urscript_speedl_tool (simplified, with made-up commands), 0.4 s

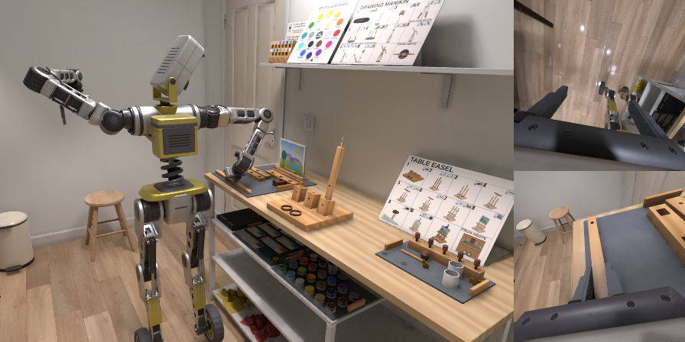R -134 591 1798, -41 59 70, 86 -1 51, 21. L -844 283 1673, 0 100 0, 85 0 53, 110. Base. Camera 612, 1 29 96, 100 -3 0

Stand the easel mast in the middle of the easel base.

right: speedl(in_tool([0.046, 0.004, -0.051, 0.00, 0.00, 0.00]), a=5)
right: rq_move(255)
left: speedl(in_tool([0.000, 0.000, 0.000, 0.00, 0.00, 0.00]), a=5)
left: rq_move(0)
set_base([0.000, 0.000, 0.000])
